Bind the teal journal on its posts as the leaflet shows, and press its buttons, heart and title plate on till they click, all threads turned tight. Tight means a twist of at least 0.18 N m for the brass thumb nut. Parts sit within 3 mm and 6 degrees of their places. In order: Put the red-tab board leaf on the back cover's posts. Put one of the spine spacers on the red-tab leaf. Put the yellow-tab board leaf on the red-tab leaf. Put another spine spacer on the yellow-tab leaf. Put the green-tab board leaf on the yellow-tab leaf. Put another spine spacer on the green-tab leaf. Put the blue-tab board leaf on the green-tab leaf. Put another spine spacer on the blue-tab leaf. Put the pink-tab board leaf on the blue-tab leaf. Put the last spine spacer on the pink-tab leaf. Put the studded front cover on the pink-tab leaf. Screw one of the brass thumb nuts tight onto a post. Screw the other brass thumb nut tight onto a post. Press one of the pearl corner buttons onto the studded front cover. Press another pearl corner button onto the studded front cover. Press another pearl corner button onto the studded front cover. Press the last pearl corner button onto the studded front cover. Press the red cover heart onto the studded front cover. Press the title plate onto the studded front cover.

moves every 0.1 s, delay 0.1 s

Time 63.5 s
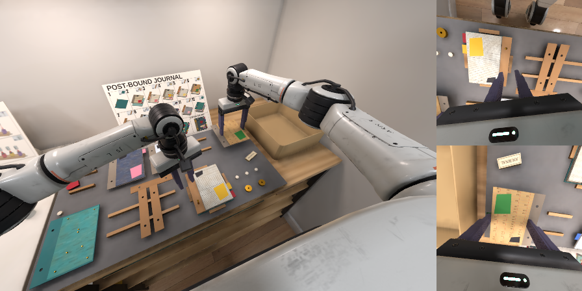C547 R516617382500600502409501459102e567547324 L469617315500600500433500426032e410559269

R483496450 L471501511500463500500
R482500448 L471500510500463500500
R482501448 L472500511501463501500
R481501448 L472501511501464501500
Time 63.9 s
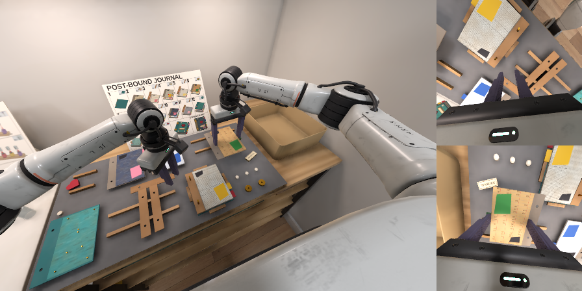C547 R509615360500600502409501459102e575548323 L457617320500600500484500401032e404559266

R481501448 L473501510500465500500
R481501448 L476500509500469500500
R481500448 L481500507500475500500
R482501451 L489500504500486500500
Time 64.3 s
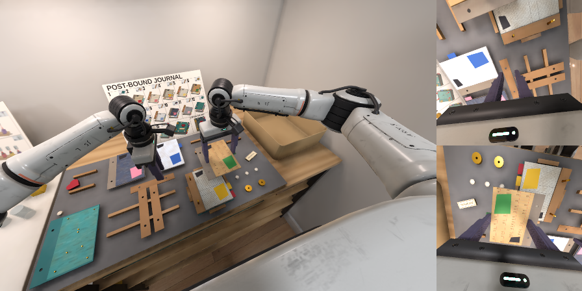C547 R501615338500600502409501459102e574550323 L446617324500600500534500406032e402559264

R484502456
R488505467
R492507478
R496505489499500501500
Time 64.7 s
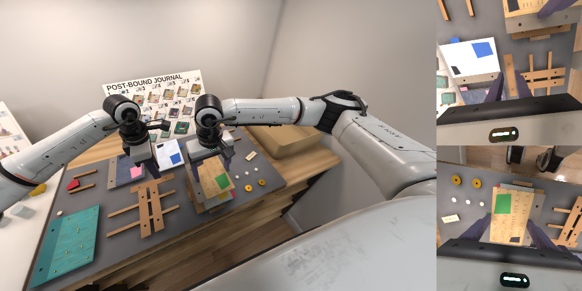C547 R495617322501600501409501459102e570551323 L444617325500600500541500409032e401560264

hold
hold
hold
hold
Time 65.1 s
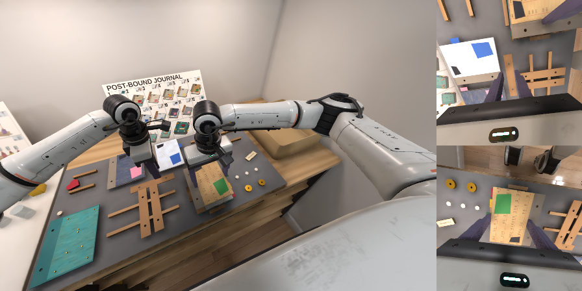C547 R494618319500600501409500459102e569552323 L444617325500600500541500409032e401559264

R500500500
R500501500
R500505500
R500509500
R500511500
R500510500
